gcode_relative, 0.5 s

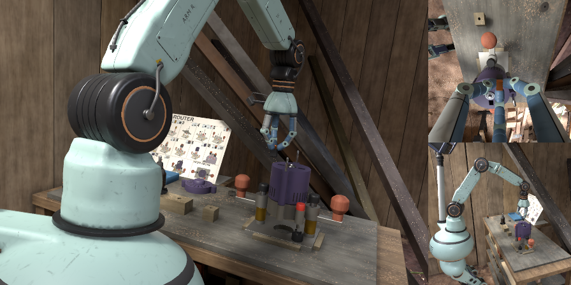R 432 -261 259, 0 1 -100, 65 -76 0, 9, tips 0 -13 146, 11 6 146, -10 6 146. Base. Camera -511 -214 422, 97 13 -18, 15 -98 9

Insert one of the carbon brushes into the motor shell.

G91 G1 X-51.0 Y-81.9 Z15.0 A-0.2 B-0.5 C1.2 S0.0
